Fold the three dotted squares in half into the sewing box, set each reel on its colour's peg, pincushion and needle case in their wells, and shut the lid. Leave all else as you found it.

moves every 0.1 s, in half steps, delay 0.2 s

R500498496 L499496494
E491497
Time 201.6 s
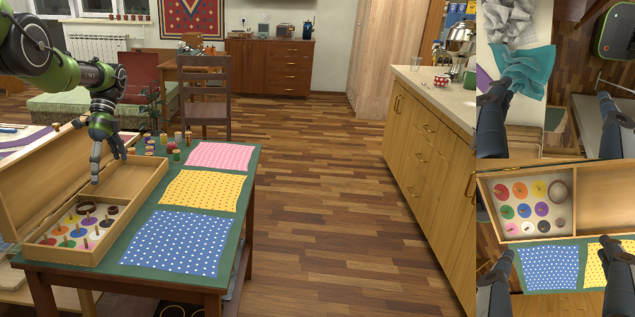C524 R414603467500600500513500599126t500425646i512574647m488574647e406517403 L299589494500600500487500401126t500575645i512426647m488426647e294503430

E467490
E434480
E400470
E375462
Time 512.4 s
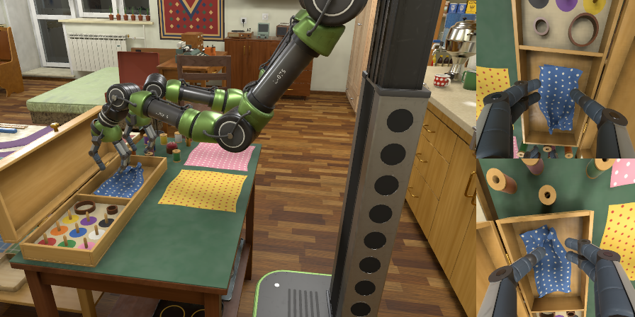C524 R414623546499600500599501486031t500475645i512523647m488524646e518578552 L404619498500600500401500514045t500531646i512469647m488469647e502575466

R502498500
hold
hold
R520496499t500498500i500502500m500502500 L520498499t500501500i500499500m500499500
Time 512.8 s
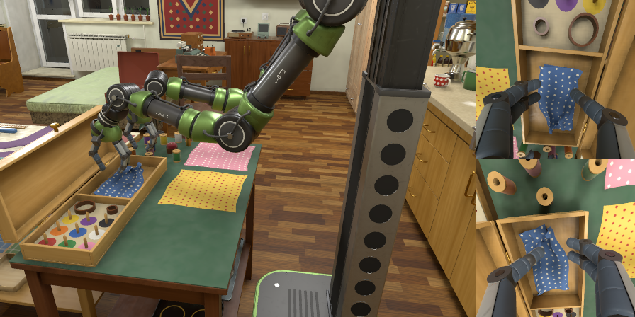C524 R415621546499600500599500486034t500474645i512525647m488525647e518578552 L404619498500600500401500514045t500531646i512469647m488469647e502575466

R538494499t500495500i500504500m500504500 L538496499t500502500i500498500m500498500
R560492498i500505500m500504500 L562496498
R572488499t500496500m500504500 L576492496t500503500i500498500m500498500
R584488497500500498500t500496500i500505500m500505500 L588494495m500498500
R588490497t500496500 L594494496i500498500
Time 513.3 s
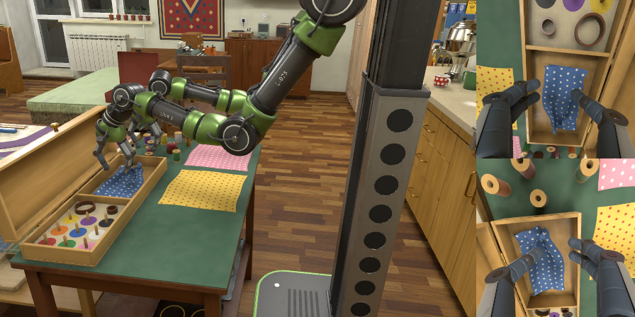C524 R421620546499600499599501486042t500470645i512529647m488529647e526582553 L410619498500600500401500514048t500533646i512468647m488468647e509579464

R590492497i500504500m500504500 L594496496
R588494497t500498500m500502500 L594496496
R588498497 L592500496
R588504497 L592504496
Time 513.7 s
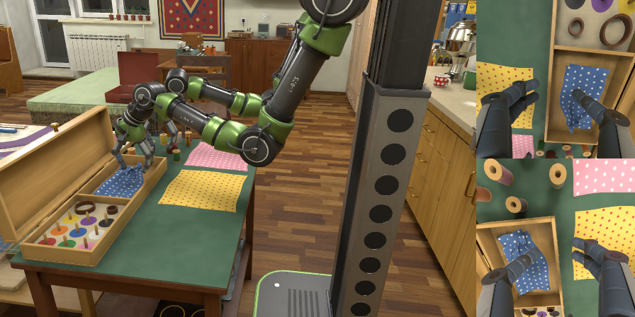C524 R436619545500600499599500486050t500466645i512533647m488533647e538586554 L426618497500600500401500514051t500535646i512466646m488467646e521585461

R590510497 L593510498
R592514496 L595516498500502498500
R594518496500502498500 L598520498
R594522496 L598524498
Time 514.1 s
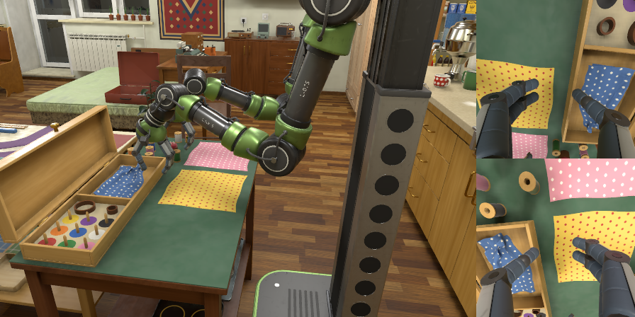C524 R449619545500600499599500486051t500465645i512534647m488534647e549589555 L439618497500600500401500514051t500535646i512466646m488467646e531588457

R592524496500504500500 L596526498500502500500
R588524495 L593526498
R580522496 L585526499500502500500
R572520497 L576524498
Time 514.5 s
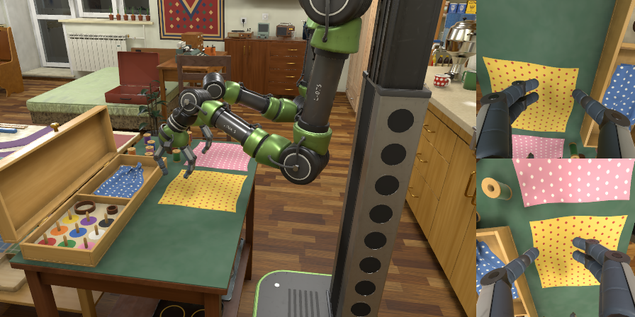C524 R465623544500600499599500485051t500465645i512534647m488534647e564590557 L456622497500600500401500515051t500535646i512466646m488467646e544590451

R560518498500502498500 L562520498500502500500
R548514496 L550516498
R530508498 L532508500
R516504498 L516504500
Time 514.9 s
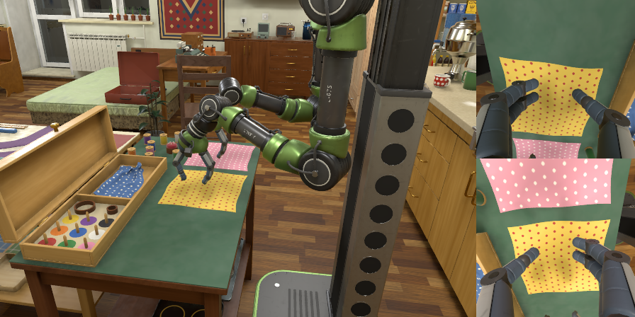C524 R477626544500600499599500484051t500465645i512534647m488534647e577589560 L469626496500600500401500516051t500535646i512466646m488467646e554590445

hold
R502500500
hold
hold
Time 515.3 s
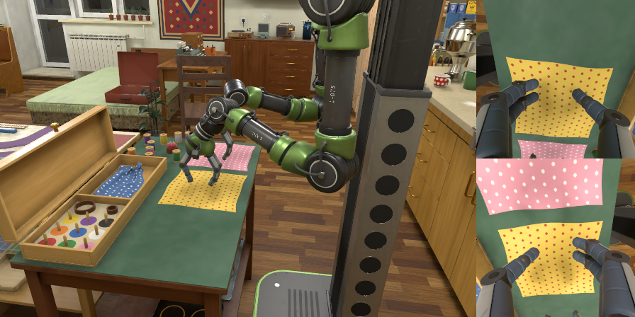C524 R481628544500600499599499484051t500465645i512534647m488534647e580589561 L473628496500600500401500516051t500535646i512466646m488467646e557590442

R502514500 L502512500
R504528499 L504528498
R504546501 L504546498
R504554501 L506556497
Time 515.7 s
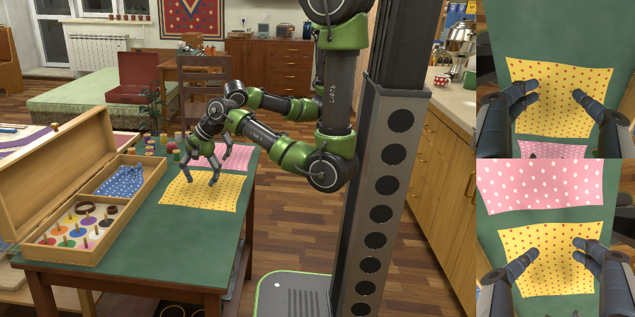C524 R481630544501600499599499484051t500465645i512534647m488534647e581589561 L473630496500600500401500516051t500535646i512466646m488467646e557590442

R504556501 L504556498
R504552501 L504552498
R502542500500500502500 L504542498
R502532500 L504532498
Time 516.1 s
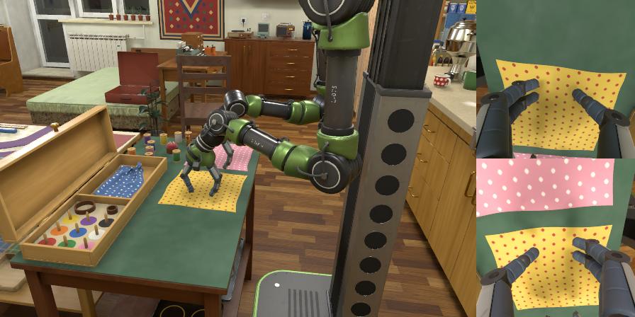C524 R482639544501600499599499484051t500465645i512534647m488534647e582588561 L473639496500600500401500516051t500535646i512466646m488467646e559590441

R502526500 L502526500
R502520500 L502522500
R502518500 L502518500
R500512500 L502512500
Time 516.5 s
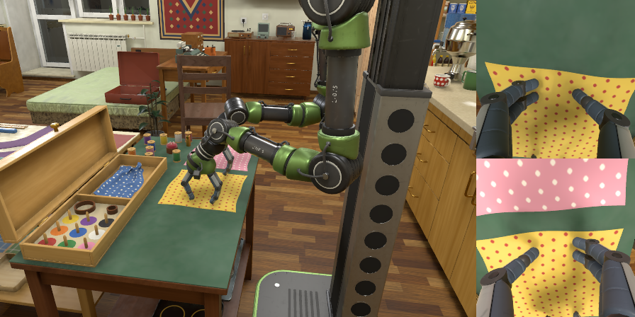C524 R482644544500600499599500484051t500465645i512534647m488534647e583588562 L473644496500600500401500516051t500535646i512466646m488467646e559590441

hold
R502504500
hold
hold
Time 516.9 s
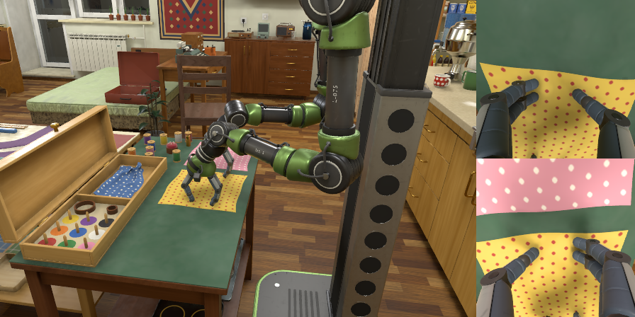C524 R481645544500600499599500484051t500465645i512534647m488534647e583588562 L473645496500600500401500516051t500535646i512466646m488467646e559589441

Rt500505500i500495500m500495500 Lt500495500i500505500m500505500
hold
Rm500495500 Lt500495500
Rt500505500i500495500m500495500 L500504500t500495500i500505500m500505500
Rt500505500m500495500 Lt500494500m500505500
Rt500505500i500500501m500495500 Li500505500
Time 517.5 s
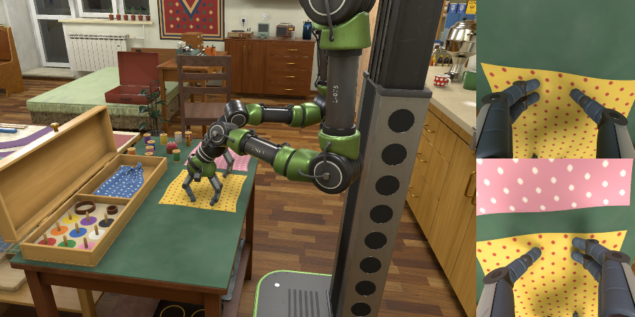C524 R482645544500600499599499484045t500469645i512533646m488531647e583588562 L474645496500600500401500516046t500531646i512468646m488468646e559590441

Rt500505500m500495500 Lt500494500i500505500m500505500
Rt500505500m500494500 Lt500494499i500505500m500505500
Rt500505500m500494500 Lt500494499m500505500
Rt500505500i500499500m500494500 Lt500494500m500505500
